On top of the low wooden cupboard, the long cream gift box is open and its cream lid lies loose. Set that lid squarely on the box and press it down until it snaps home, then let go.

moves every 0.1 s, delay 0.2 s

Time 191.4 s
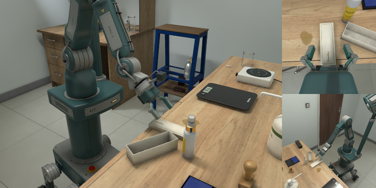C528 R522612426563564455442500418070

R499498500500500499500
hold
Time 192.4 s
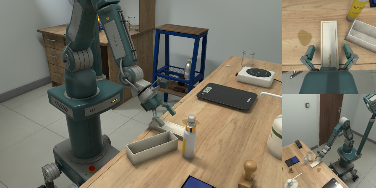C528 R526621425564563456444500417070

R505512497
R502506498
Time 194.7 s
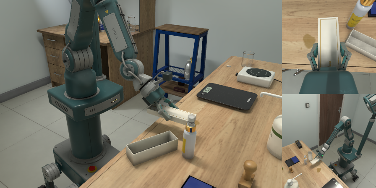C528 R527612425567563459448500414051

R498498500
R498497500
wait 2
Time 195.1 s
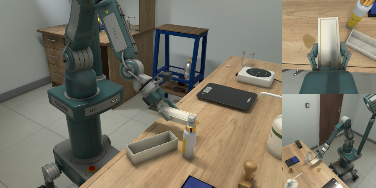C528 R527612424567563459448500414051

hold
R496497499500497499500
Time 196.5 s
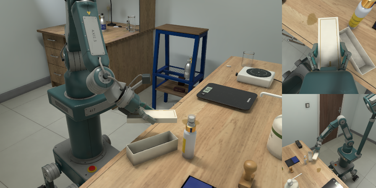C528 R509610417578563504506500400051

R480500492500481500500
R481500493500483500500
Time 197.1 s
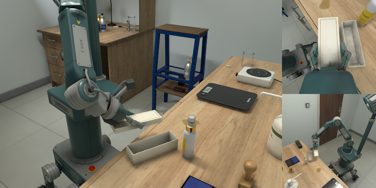C528 R497611412570563533543500409051

hold
hold
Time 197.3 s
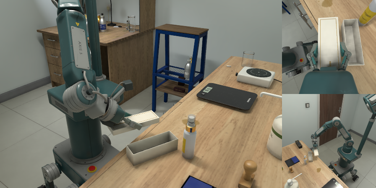C528 R496611411569563536546500411051

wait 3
R500498502
hold
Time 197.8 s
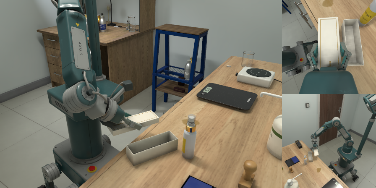C528 R496611411569563537547500412051

hold
hold
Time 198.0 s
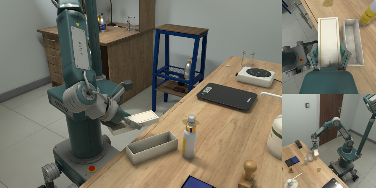C528 R496611411569563537547500412051

R504500497499500499500
R509502492498500498500
R515504485497500497500
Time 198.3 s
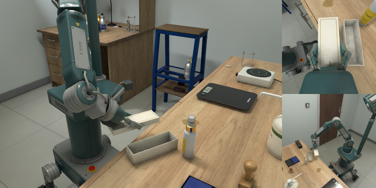C528 R496611411569563537547500412051

R519506481497500496500
R520506479497501496500
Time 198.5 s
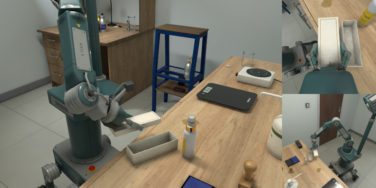C528 R498612409569562536547499412051

R519506481497501496500
R514505486
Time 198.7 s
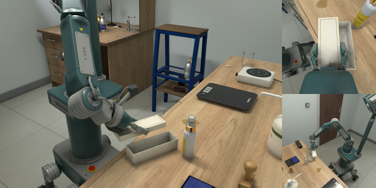C528 R502613405571561535547495412051

R510504491
R506501495
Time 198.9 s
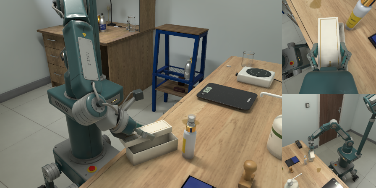C528 R506615401573560533547492412051

R505499498
R504499499
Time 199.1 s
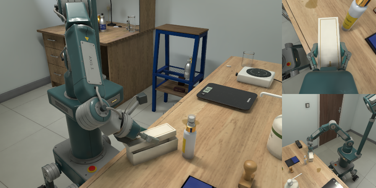C528 R509616399573560533546492412051

R503500500
R501501500
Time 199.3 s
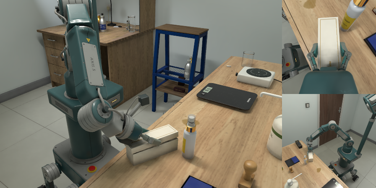C528 R510616398573560533546492412051

R501502500
R501504500502500502500
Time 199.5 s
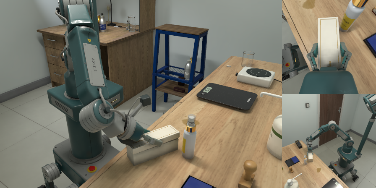C528 R511617398573560533546492412051

R501506500504500505500
R500507501504500505500
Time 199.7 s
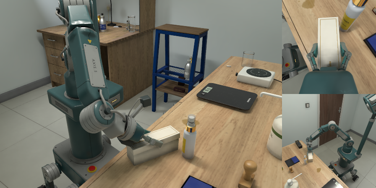C528 R511617397573560533546492412052

R500506501503500503500
hold
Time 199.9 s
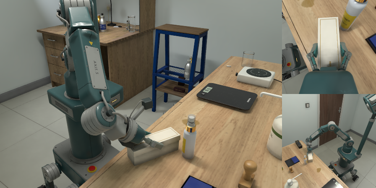C528 R511619397571561535546496412052

hold
hold
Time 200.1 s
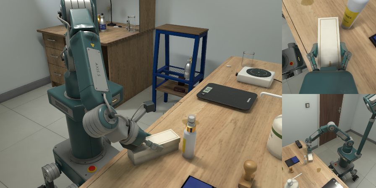C528 R511621397570562536547500412052

R500501501500500500500
R500503501
R500504501
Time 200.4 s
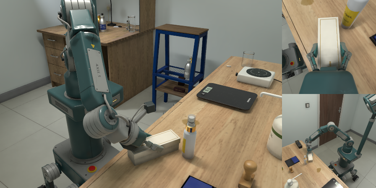C528 R511621397570562536547500412052

R500505501
hold
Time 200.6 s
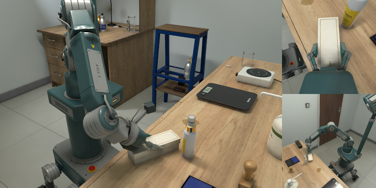C528 R511621397570562536547500412052

hold
hold
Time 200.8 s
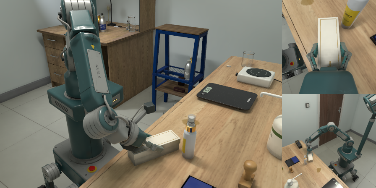C528 R511621397570562537547500412052

R500502501500500501490
hold
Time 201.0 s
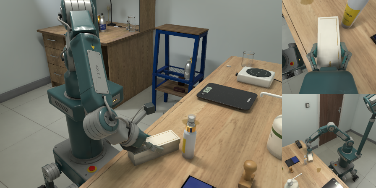C528 R511622397570562537547500412052

hold
hold
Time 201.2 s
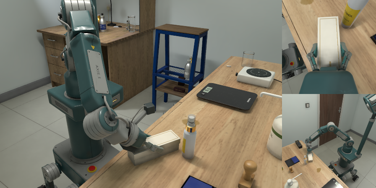C528 R511622397570562537547500412052

R500503501
R500505501
R500507501
R500509501
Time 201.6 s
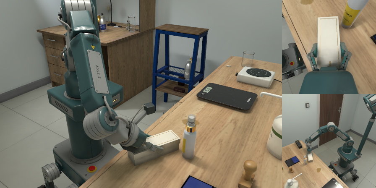C528 R511622397570562537547500412051

R500510501
R500511501
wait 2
R500505501
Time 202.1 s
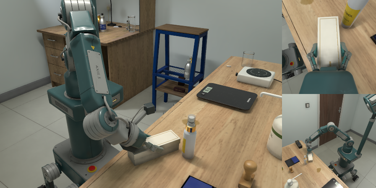C528 R511622397570562537547500412052

R500501501500500501518
R500500501
R500499501
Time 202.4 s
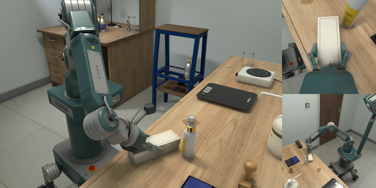C528 R511622397570562537547500412051

hold
R499497501
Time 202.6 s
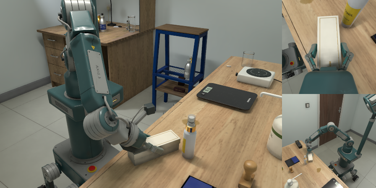C528 R511622397569562536547500412064

R498493501
R496486500
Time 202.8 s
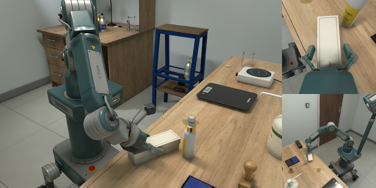C528 R511622397569563536547500411070

R493478497500500499500
R490472495
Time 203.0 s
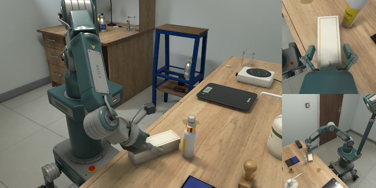C528 R511621397569562537547500412070

R485468493501500499500
R481465491501500498500
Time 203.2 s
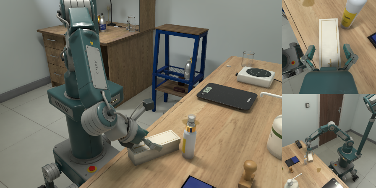C528 R510617396569562536547500411070

R481468491
R484474493501500499500
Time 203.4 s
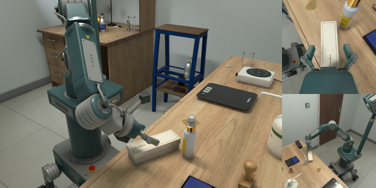C528 R507610395570562537547500411070

R488481495501500499500
R492487497
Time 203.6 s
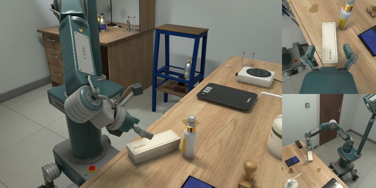C528 R503604393571560537546500411070

R496492499
hold
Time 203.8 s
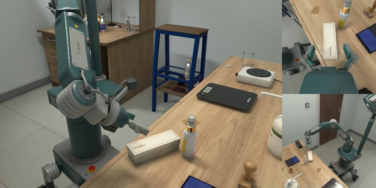C528 R500600391571560537546500411070

hold
R500499501
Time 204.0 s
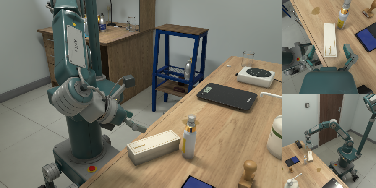C528 R499598391571560537546500411070

hold
hold
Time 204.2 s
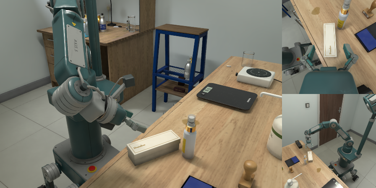C528 R499598391571560538546500411070

hold
hold
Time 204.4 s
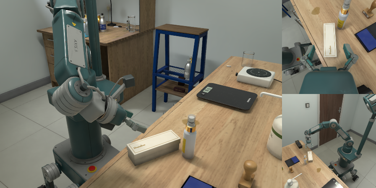C528 R499598391571560538546500411070

hold
hold
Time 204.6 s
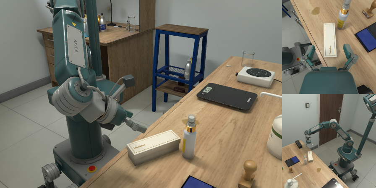C528 R499598391571560538546500411070

hold
hold
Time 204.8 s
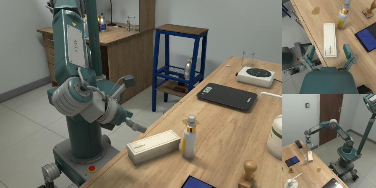C528 R499598391571560538546500411070

done
